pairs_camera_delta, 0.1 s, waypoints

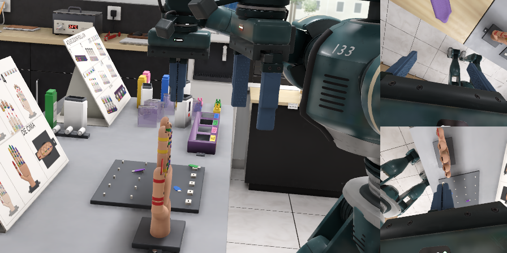R -25 -60 1108, -5 96 28, -100 -7 6, 1. L 82 -24 787, -7 96 26, -19 -27 94, 110. Base. Camera 512, 7 -96 -27

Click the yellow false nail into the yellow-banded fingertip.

R: position x=-14 y=-2 z=-58 rotation rx=-0.2 ry=-1.0 rz=-0.1 grip=-1 | L: position x=+0 y=+0 z=+0 rotation rx=+0.1 ry=+0.0 rz=+0.0 | base forward=+1 left=+0 turn_left=+0.0
